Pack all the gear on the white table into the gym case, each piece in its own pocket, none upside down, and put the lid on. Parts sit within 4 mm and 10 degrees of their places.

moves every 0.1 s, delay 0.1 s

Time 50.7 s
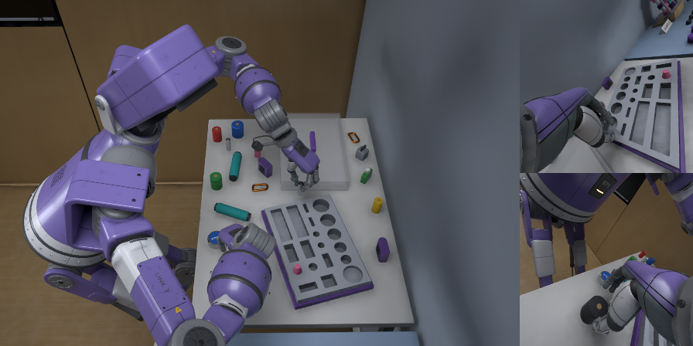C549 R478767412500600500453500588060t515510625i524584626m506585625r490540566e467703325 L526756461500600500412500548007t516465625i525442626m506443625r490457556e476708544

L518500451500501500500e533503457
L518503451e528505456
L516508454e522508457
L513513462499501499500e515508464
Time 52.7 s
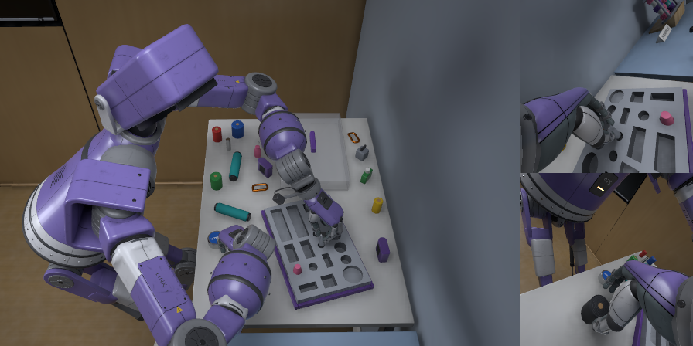C549 R478769412500600500453500588060t515510625i524584626m506585625r490540566e468704325 L538765428500600499413500549007t516465625i525442626m506443625r490457556e495716513

R500505500 L500505500
R500505500 L500505500
R500505500 L500505500
R499505500 L500505500
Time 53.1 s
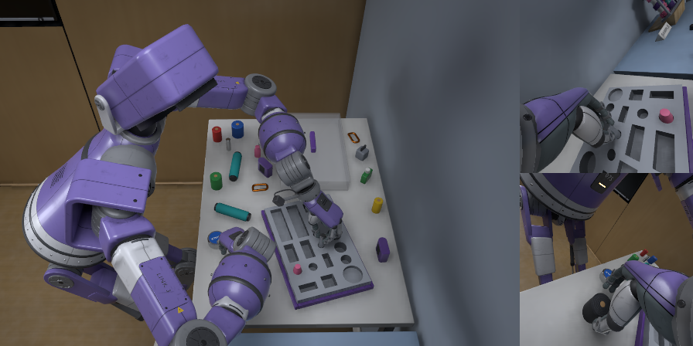C549 R478772412500600500453500588060t515510625i524584626m506585625r490540566e468705326 L538767428500600500413500549007t516465625i525442626m506443625r490457556e494717513

R499506500t500503500i500498500m500497500 L500505500
R500506500t500506500i500496500m500495500 L500505500
R500505500m500495500 L500505500
Rt500505500i500496500m500495500 L500505500
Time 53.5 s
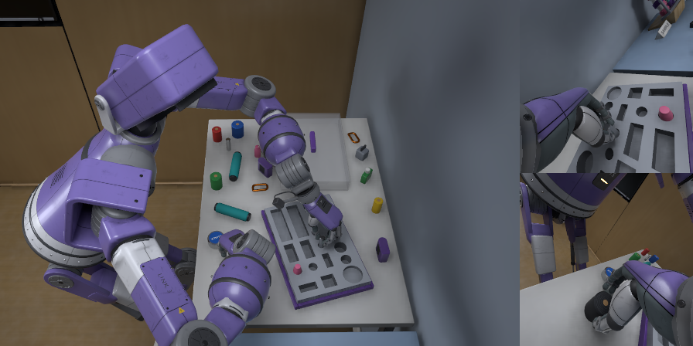C549 R478774412500600500453500588053t515513625i524582626m506581626r490540566e468706326 L538769428500600500413500549007t516465625i525442626m506443625r490457556e494718513

Rt500504500i500495500m500495500 L499505500
Rt500504500i500495500m500495500 L500504500
Rt500504500i500494500m500495500 L500504500t502491497i498506498m500503499
Rt500499500i500494500m500495500 L500505500t501497499i499502499m500501499
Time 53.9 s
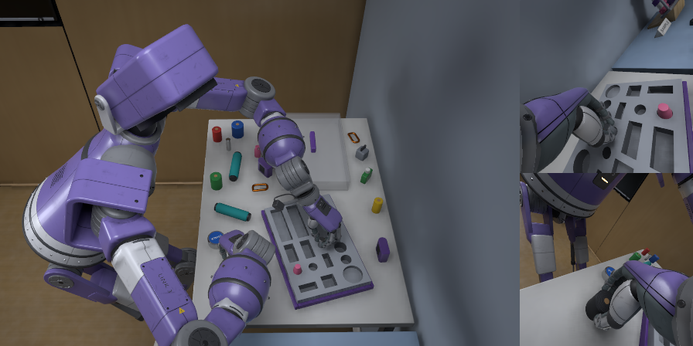C549 R478774412500600500453500588044t515517625i524576626m506575626r490540566e468706326 L538772428500600500413500549007t516465625i525442626m506443625r490457556e493719513

Ri500494500m500494500 L500505500t500501500i500499500m500499500
Rt500505499i500498499m500499499r500500499 Lt500501500i500499500
Rt501511498i500498499m500499499r500500498 Lt500502500i500498500m500498500
Rt501517497i499497499m500498498r500500497 Lt500502500i500498500m500497500
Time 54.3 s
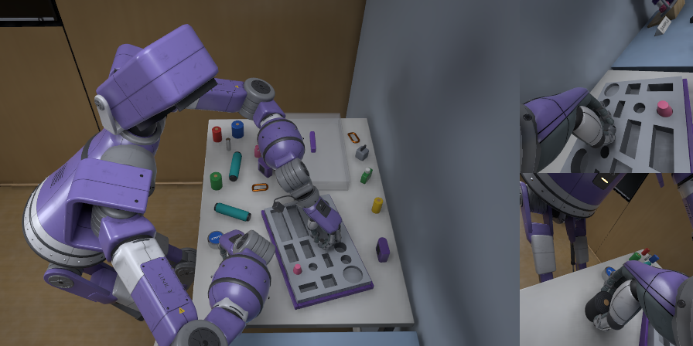C549 R478774412500600500453500588042t515516625i524572626m506573625r490540566e468706326 L538773428500600500413500549011t516467625i525440626m506442625r490457556e493720513

Rt501514498i499495499m500495499r500500497 Lt500505500i500494500m500493500r500501501
Rt501512498i499493499m500494498r500500497 Lt500505500i500494500m500493501r500501505
Rr500500497 Li499496500r500501505
Rr500500497 Lm500498500r500501505
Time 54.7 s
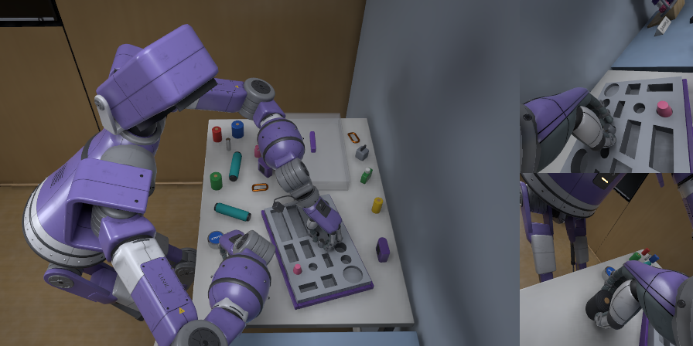C549 R478774412500600500453500588039t515520624i524574626m506574625r490540562e468706326 L537773428500600500413500549022t515471625i525434626m506435625r490458559e493720513

Lr500501505
Rr500501497 L500494500r500501505
L500485500
L496477508
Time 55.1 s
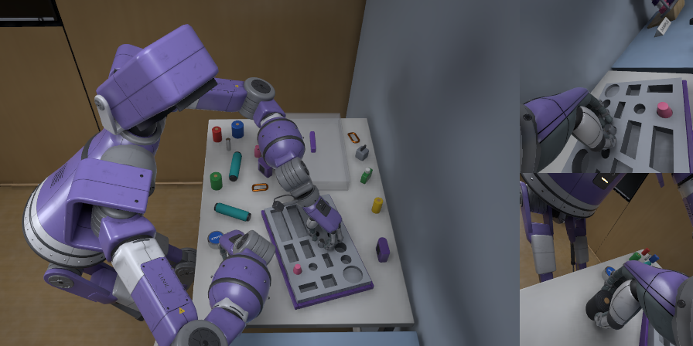C549 R478774412500600500453500588039t515519624i524574626m506573625r490541559e468706326 L537771428500600499413500549023t515472625i524434626m506434625r490459565e493720513

Rm500494499r500501498 L489474521e497484522
L483479533t500506500i500494500m500494500e489485535
L479486542t500512500i500489500m500488500e481489541
R501494501r499501499 L477493545t500515499i500485499m500485500e475492543
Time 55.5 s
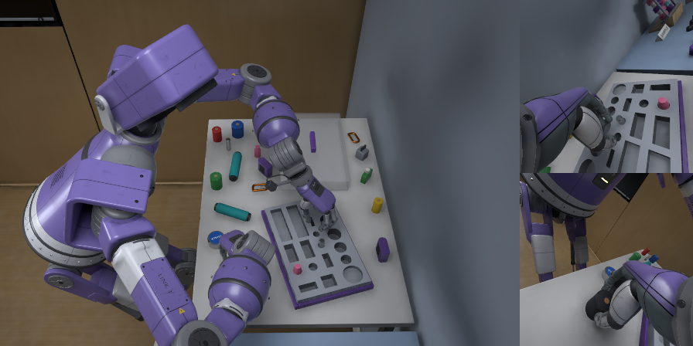C549 R478774412500600500453500588039t515519624i524574626m506573625r490542557e468706326 L532762438501600499413501549029t515475625i524431626m506431625r490459566e491715522

R501485501 L476496546e470493543
R508475506 L476498546t500506500i500494500e466491542
R517469514500501500500 L476499546e463489539
R528470522500503500500e526488517 L476500547e458487538
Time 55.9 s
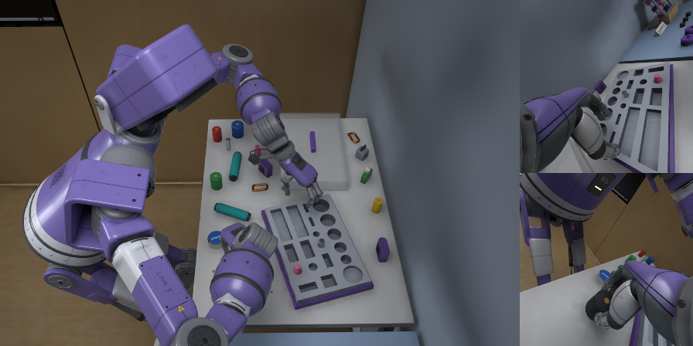C549 R481766414500600500453500588039t515519624i524574626m506573625r489543556e469704326 L522760458501600499413501549055t515488624i524418625m506418625r490459566e479711541

R534478528500504500500e531491524 L477500546e455485534
R538486530500504500500e532496529 L477500546e451482531
R540491532500504500500e531499532 L476500546
R539494532500504500500e528500533 L477500545
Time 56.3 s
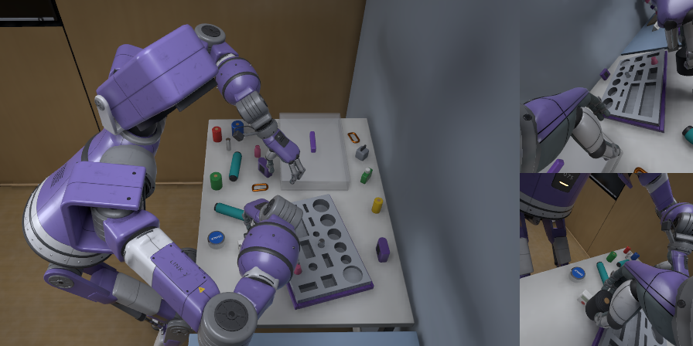C549 R496758426500600500458500591039t516519624i524574626m506573625r489543556e482700336 L511760479501600499413501549055t515488625i524418626m506418625r490459566e458704557

R540496532500504499500e525500533 L477500545
R540498532500504499500e523501535 L476500546
R540499532500504499500t500511498e521502537 L476500546
R539500532500504499500e518501537 L477500546
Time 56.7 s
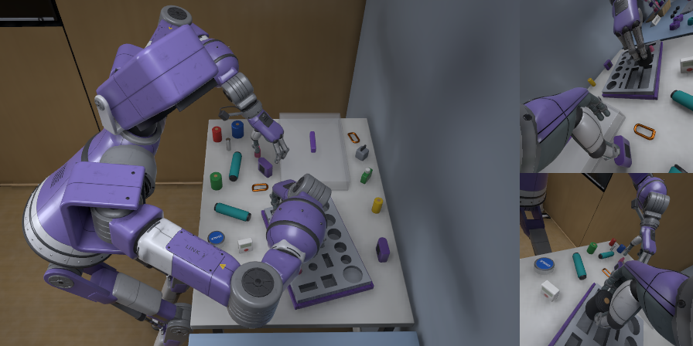C549 R513756441500600500463500593039t515519624i524574626m506573625r489543556e493700351 L501760499500600499413501549055t515488625i524418626m506418625r490459566e433694565

R540502532500505499500e516502540 L477500546
R540504532501505499500e514504542 L477500546
R539507531501504499500e511506544 L477501545
R533510526500503499500e508507541 L477503546
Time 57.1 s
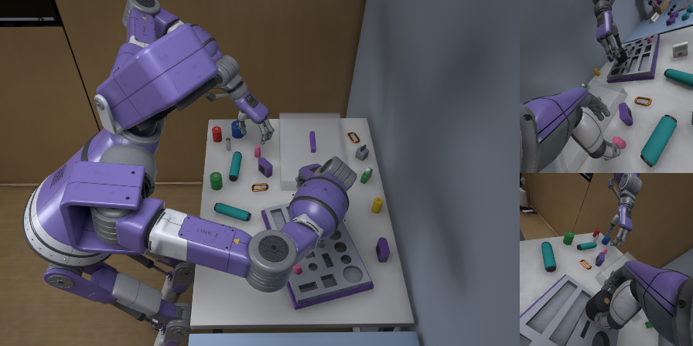C549 R531757455499600500470500595039t515519624i524573626m506573625r489543556e501702369 L491760519500600499413501549055t515488625i524418626m506418625r490459566e411683564

R525514519500503499500e504507532 L476505546
R515514511500502499500 L478508543501500500500
R506512504 L480511538
R502509500 L485514527500500501500
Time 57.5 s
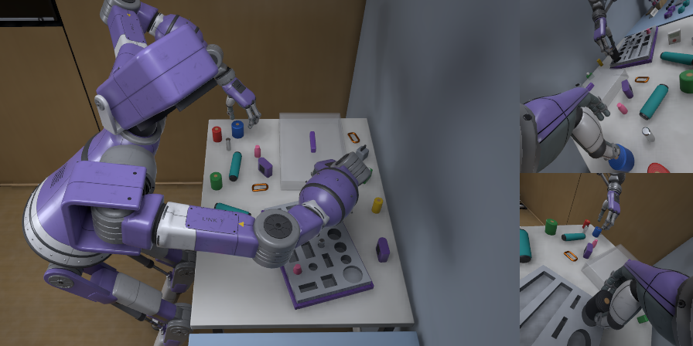C549 R540762462500600500473500596039t515519624i524573626m506573625r489543556e503705384 L481762539501600500413501548055t515488625i524418626m506418625r490459566e399677559

L492515515
L498511505
hold
L500501500
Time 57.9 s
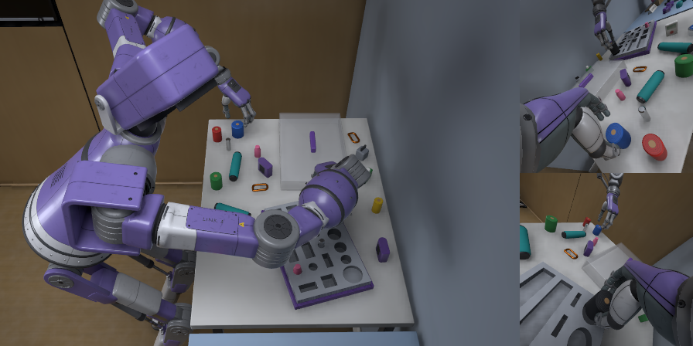C549 R540764462500600500473500596039t515519624i524573626m506573625r489543556e503706385 L478768545500600500413500548055t515488625i524418626m506418625r490459566e396679559

R500500500
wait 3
R500500499 L500501500
R501501497 L500503500
R501502497 L500505500
